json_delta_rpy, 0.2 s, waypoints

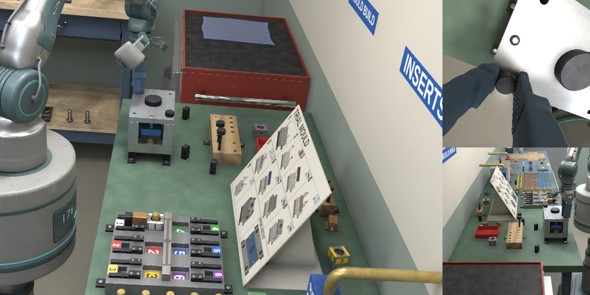R 200 479 155, 3 -8 -100, 36 -93 9, 24. Base. Camera 658 -1260 967, -10 87 -48, 98 17 11

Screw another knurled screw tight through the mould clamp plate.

{"arm": {"position": {"x": -6.2, "y": 0.3, "z": 0.7}, "rotation": {"roll": -0.1, "pitch": 0.0, "yaw": -30.5}, "grip": 0.01}}
